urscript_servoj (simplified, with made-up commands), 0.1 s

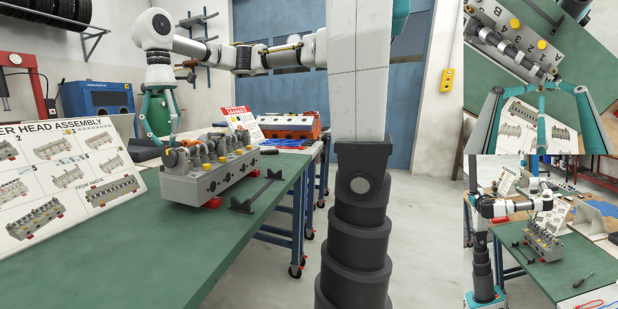R joints 93 12 -83 87 -91 97 156, 480 94 979, 0 0 -100, -16 99 0, 22, tips 0 -16 200, 17 4 200, -15 10 199. Torso joints 334. Base. Camera -12 522 1083, 53 -82 -23, -84 -54 -4
servoj([1.6222, 0.2134, -1.4451, 1.5256, -1.5818, 1.7005, 2.7227])
rq_move(223)
set_thumb([0.000, -0.016, 0.200])
set_index([0.017, 0.004, 0.200])
set_middle([-0.015, 0.010, 0.199])
set_torso([0.334])
set_base([0.000, 0.000, 0.0000])

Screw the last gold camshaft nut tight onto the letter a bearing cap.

servoj([1.6307, 0.2139, -1.4389, 1.5244, -1.5740, 1.7085, 2.7221])
rq_move(222)
set_thumb([0.000, -0.017, 0.200])
set_index([0.016, 0.007, 0.200])
set_middle([-0.017, 0.010, 0.200])
